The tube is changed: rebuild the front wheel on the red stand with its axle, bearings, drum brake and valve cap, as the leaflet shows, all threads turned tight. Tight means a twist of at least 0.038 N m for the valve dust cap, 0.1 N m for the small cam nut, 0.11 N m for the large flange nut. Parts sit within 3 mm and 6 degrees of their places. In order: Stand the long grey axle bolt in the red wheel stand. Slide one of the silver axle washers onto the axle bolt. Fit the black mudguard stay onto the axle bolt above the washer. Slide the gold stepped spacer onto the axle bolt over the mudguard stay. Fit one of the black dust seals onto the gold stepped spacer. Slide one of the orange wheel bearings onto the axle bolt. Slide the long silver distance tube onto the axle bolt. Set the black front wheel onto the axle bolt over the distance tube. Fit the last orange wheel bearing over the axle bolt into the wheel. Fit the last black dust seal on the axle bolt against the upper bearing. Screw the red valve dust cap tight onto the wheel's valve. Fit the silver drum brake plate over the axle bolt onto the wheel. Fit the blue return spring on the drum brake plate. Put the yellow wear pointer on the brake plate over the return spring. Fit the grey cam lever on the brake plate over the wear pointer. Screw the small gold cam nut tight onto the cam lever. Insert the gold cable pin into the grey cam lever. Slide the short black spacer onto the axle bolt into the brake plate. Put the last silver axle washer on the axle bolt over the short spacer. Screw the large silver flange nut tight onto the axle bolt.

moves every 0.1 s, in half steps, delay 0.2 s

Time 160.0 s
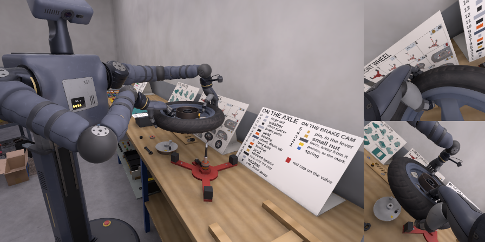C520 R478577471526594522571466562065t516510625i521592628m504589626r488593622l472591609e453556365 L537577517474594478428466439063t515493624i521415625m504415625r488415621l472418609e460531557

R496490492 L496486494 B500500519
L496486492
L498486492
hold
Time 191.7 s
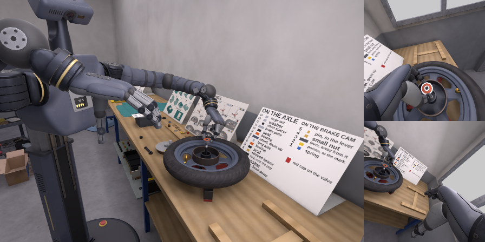C520 R474538346525597507593474527096t515489624i521603625m504605626r487605622l472603603e374525299 L530587441467591473437500577017t514476624i515433625m506455562r490458556l478458551e482541536

L500510500
L500516500
L500522500
L498534500
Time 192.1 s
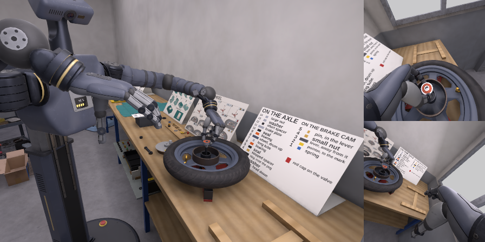C520 R474538346525597507593474527096t515489624i521603625m504605626r487605622l472603603e374525299 L530590441467591473437500577017t514476624i515433625m506455562r490458556l478458551e482542536

L500542500
L500536500
L500526500
L500518500
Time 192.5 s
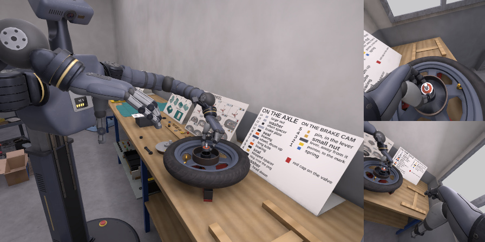C520 R474538346525597507593474527096t515489624i521603625m504605626r487605622l472603603e374525299 L530597441467591473437500577017t514476624i515433625m506455562r490458556l478458551e482545535

L500514502
L500508502
hold
hold
